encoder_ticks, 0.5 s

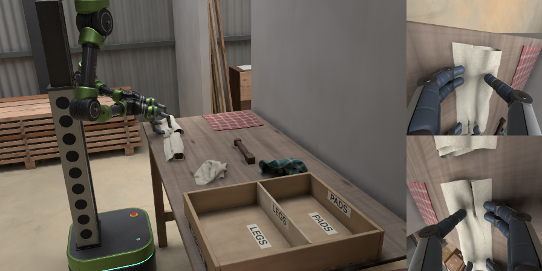R joints -56 -30 112 -79 -58 -89, 369 -83 29, 59 -3 -80, -80 4 -59, 30, tips 0 -23 145, 12 25 146, -12 25 147. L joints -50 -32 113 -79 -46 -91, 378 84 30, 59 -3 -81, 81 -4 59, 35, tips 0 27 145, 12 -25 147, -12 -26 146. Torso joints 704. Base. Camera 104 -1969 685, 23 91 -35, 97 -26 -4
1412,1704,3321,1148,1391,1040,30,0,-23,145,12,25,146,-12,25,147,1482,1688,3333,1145,1520,1013,35,0,27,145,12,-25,147,-12,-26,146,704,0,0,2048

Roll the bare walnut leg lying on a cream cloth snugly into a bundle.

1314,1686,3318,1119,1297,1094,36,0,-27,145,12,26,147,-12,27,146,1398,1659,3331,1095,1448,1086,41,0,27,145,12,-32,148,-12,-32,148,704,0,0,2048
